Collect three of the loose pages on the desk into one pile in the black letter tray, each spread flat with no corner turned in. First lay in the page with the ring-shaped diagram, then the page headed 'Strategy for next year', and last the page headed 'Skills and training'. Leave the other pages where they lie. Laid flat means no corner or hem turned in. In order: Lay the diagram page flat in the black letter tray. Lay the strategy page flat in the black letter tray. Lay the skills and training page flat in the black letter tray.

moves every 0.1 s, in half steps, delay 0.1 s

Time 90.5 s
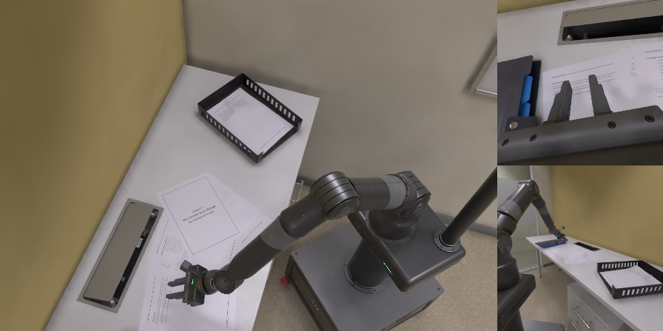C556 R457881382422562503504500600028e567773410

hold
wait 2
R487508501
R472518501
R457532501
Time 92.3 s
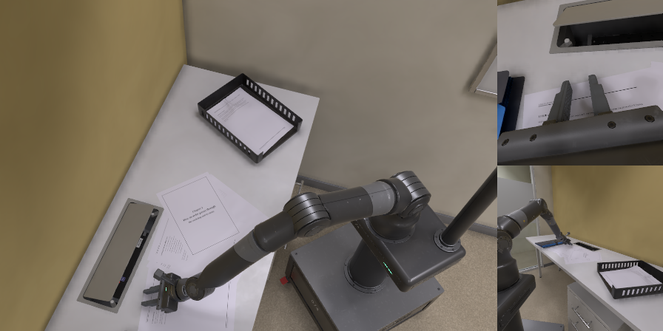C556 R436898382421561502504501600028e553796408

R502510499501500497490
hold
R502510499499500498490
R503510501499500498491
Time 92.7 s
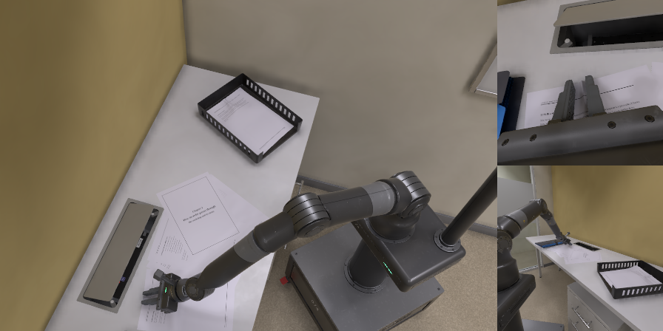C556 R436898382421561502504501600019e553796408

R503510501499500498491
R503510501501500497491
R503510501501500497491
R502510499499500498495
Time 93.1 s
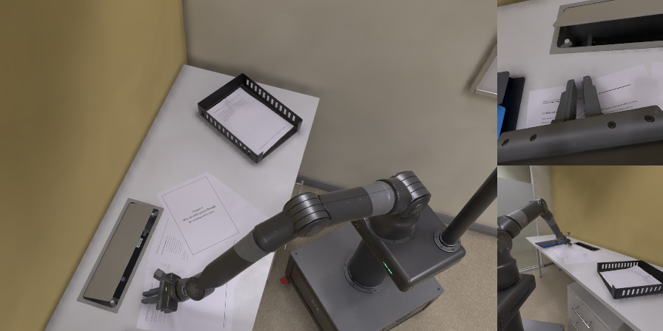C556 R435898382421561502504501600010e553796408

hold
hold
hold
hold
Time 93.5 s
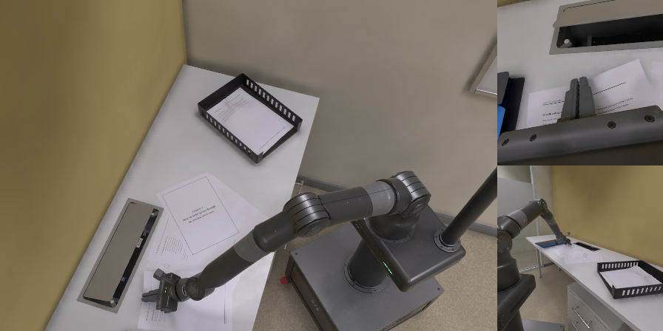C556 R435898382421561502504501600002e553796408

hold
hold
R497492499
R491472499
R480446500
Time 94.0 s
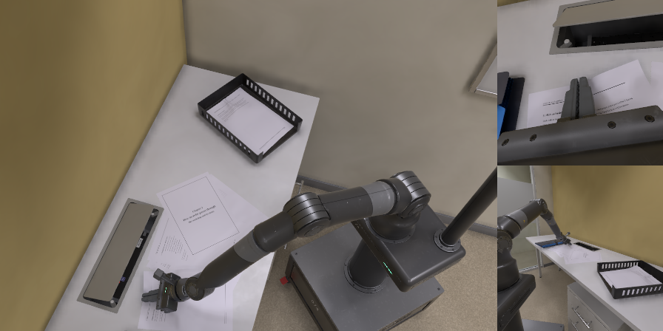C556 R435897382421562502504501600002e553795409

R475432502
R468418503
R462408503
R468398501
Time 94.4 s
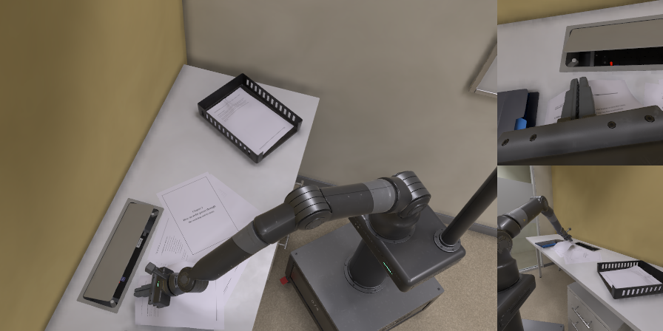C556 R430885382421562502504501600002e553791413

R479396502
R494392501
R507394501
R518394505
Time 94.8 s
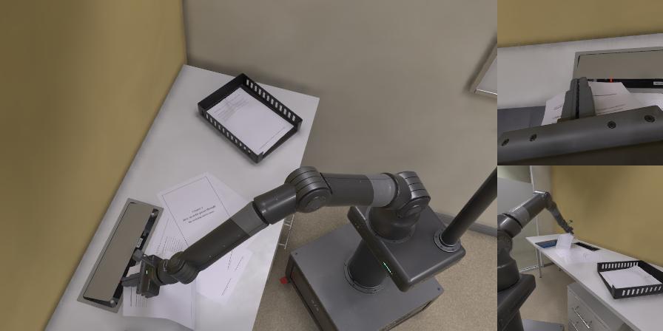C556 R425862383421562502504501600002e553784423

R524402520
R535424546502506499500
R542446573501510497500
R547466589499512498500
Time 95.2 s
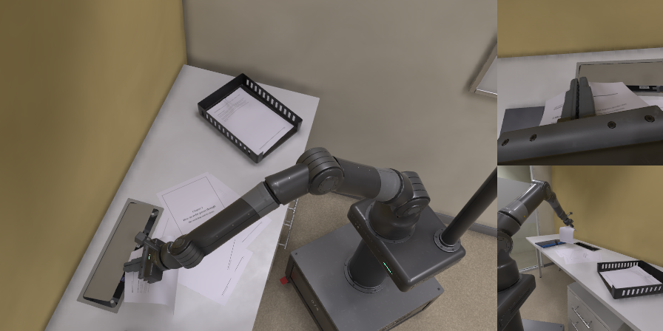C556 R430842388421562504505501600002e560771429

R546480598500512500500
R548488597500512500500
R550488600500512500500
R550488600500512500500
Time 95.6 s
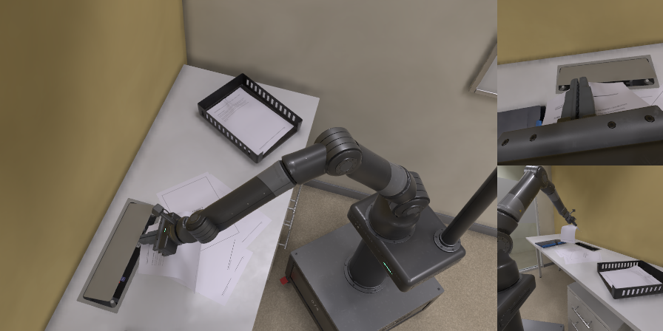C556 R441836410422562511515501599002e574756438

R548488597502512499500
R548490597501512497500
R549490599499512498500
R549490599500512500500
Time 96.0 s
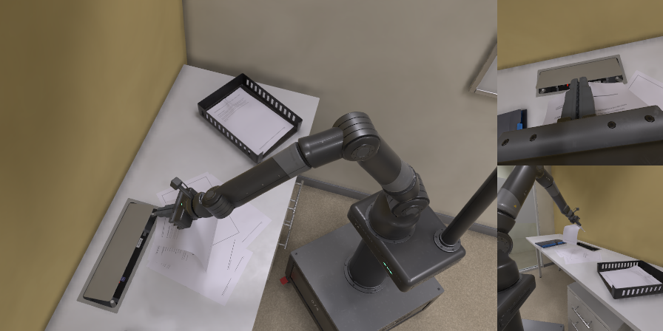C556 R452834431424562518523501597002e584748443

R547490599500512500500
R549492599500512500500
R549492599499512498500
R549490599501512497500
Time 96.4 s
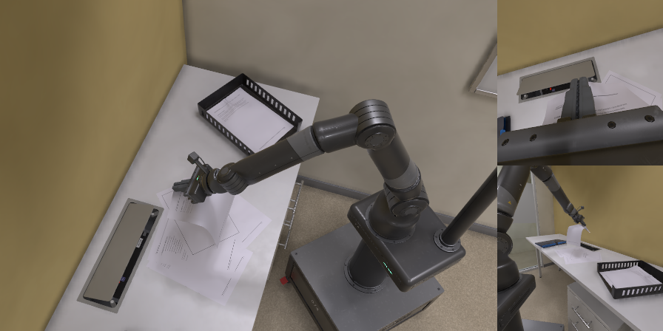C556 R462832453425562524531501595002e593743448

R549492599502512499500
R550494596500512500500
R551494598500512500500
R549492599500512500500
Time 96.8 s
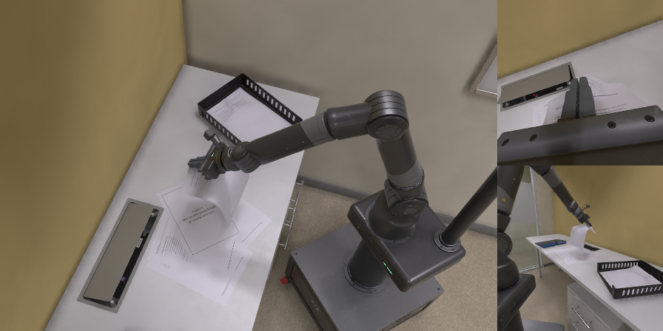C556 R471831471428562530538501592002e599740451

R549494599500512500500
R548494597500512500500
R549496599501512497500
R549496599501514497500
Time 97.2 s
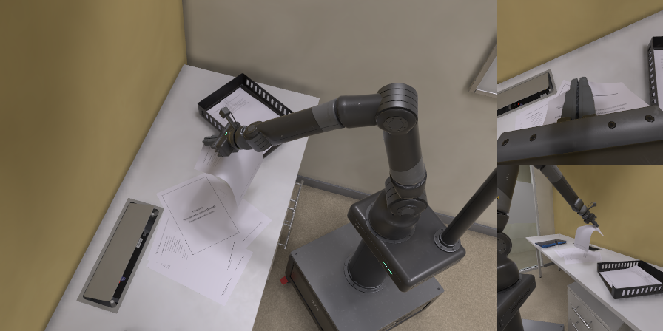C556 R481829492430562536546501589002e605738454

R551496598500512500500
R551498598500512500500
R551496598500512500500
R548496597500512500500
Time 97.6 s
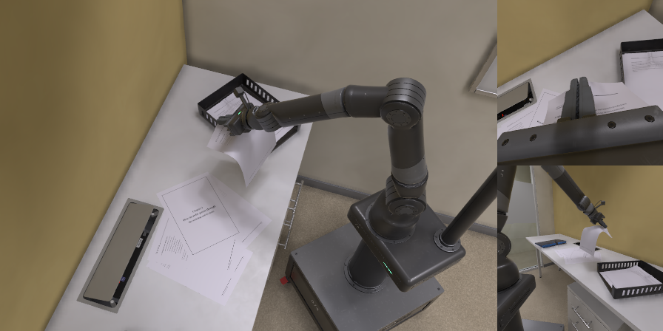C556 R492829513434563542554500584002e609737458

R549496599500512500500
R551498598502512499500
R551498598502512499500
R550498596500512500500e508502538
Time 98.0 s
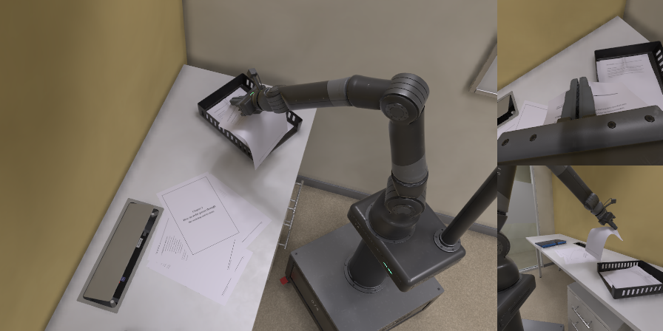C556 R503828537439562548562500579002e610737463

R548498597500512500500e515504550
R548498592499512498500e517504549
R541500580499510498500e515506546
R532498565500508500500e511504536
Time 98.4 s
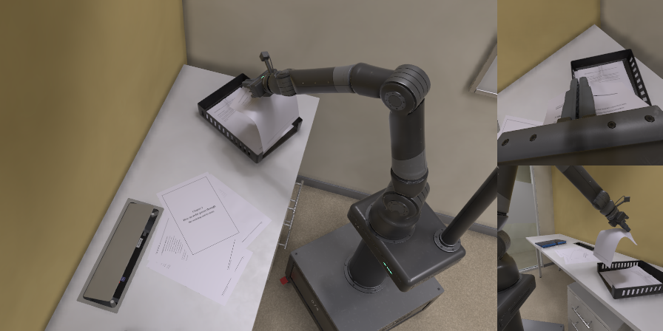C556 R513828557443562554568500573002e613738473

R523498544500504500500e508504525
R511498521500502500500e505502511
Re502500504
hold
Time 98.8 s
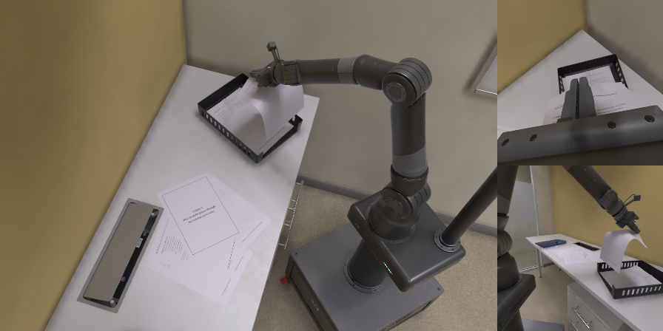C556 R517828565445562555571500571002e615738477

hold
hold
hold
hold
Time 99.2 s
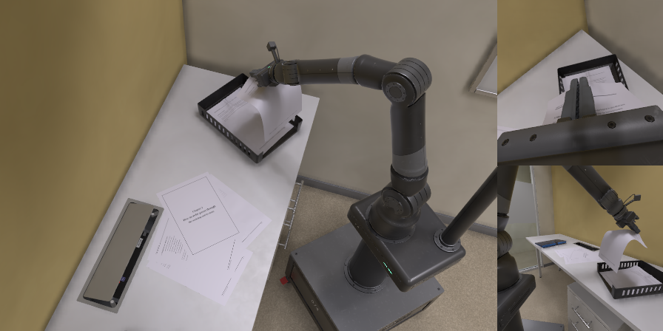C556 R517828565445562555571500571002e615738477

hold
hold
hold
hold
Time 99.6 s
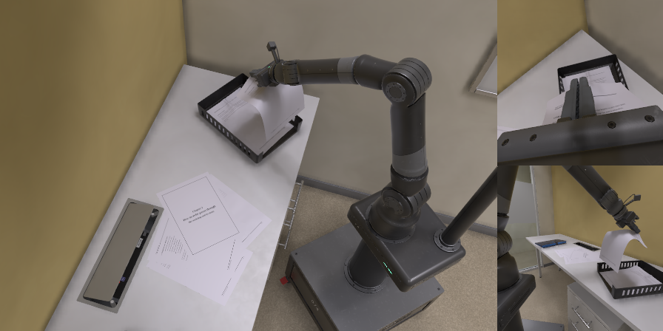C556 R517828565445562555571500571002e615738477

hold
hold
hold
hold
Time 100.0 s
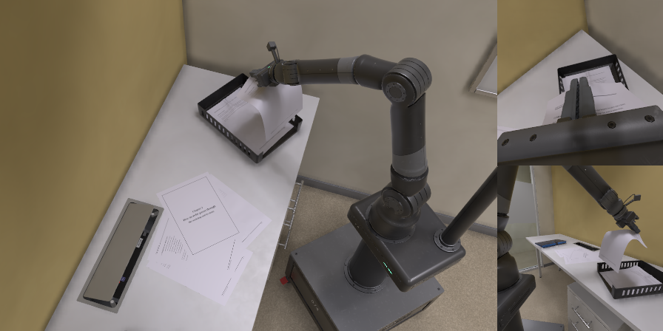C556 R517828565445562555571500571002e615738477

hold
hold
hold
hold
